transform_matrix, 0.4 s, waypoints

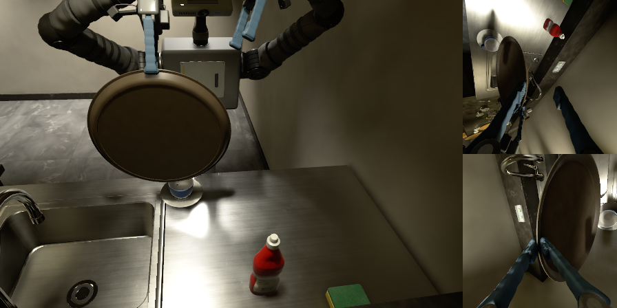R 536 -167 488, 70 -4 -71, -71 3 -70, 3. L 499 62 553, 58 -38 -72, 81 24 53, 60. Camera 1244 -113 772, -77 17 -61, 18 98 5
right matrix: -0.050 -0.712 0.700 0.536 -0.999 0.031 -0.040 -0.167 0.007 -0.701 -0.713 0.488; gripper: 0.003
left matrix: 0.030 0.812 0.583 0.499 0.894 0.238 -0.378 0.062 -0.446 0.533 -0.719 0.553; gripper: 0.060

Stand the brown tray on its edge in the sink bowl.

right matrix: -0.025 -0.711 0.702 0.550 -1.000 0.016 -0.020 -0.276 0.002 -0.703 -0.712 0.490; gripper: 0.000
left matrix: 0.029 0.811 0.585 0.499 0.895 0.239 -0.376 0.062 -0.445 0.535 -0.719 0.561
